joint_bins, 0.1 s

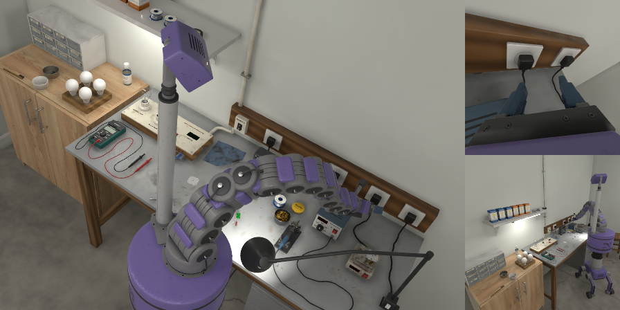R joints -20 18 16 23 -3 -10 125, 788 76 160, 86 7 -50, 36 -78 51, 64. Torso joints 104. Base. Camera -214 -733 1474, 29 64 -71, 95 -28 13

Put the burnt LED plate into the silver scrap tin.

129 126 126 129 162 128 123 175 128 128 128 128
